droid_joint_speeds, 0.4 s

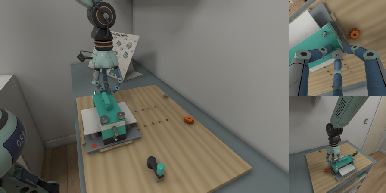R joints -5 20 121 -1 35 -23, 403 36 971, -1 -1 -100, 87 49 -1, 31, tips 0 -23 146, 20 12 147, -21 12 147. Torso joints 313. Base. Camera 308 -504 1237, 37 79 -49, 91 -41 3

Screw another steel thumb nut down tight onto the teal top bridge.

[0.01, 0.00, 0.00, 0.02, -0.01, -2.07, 0.78, 0.000, 0.000, 0.000, 0.000, 0.000, 0.000, 0.000, 0.000, 0.000, 0.000, 0.000, 0.000, 0.000]
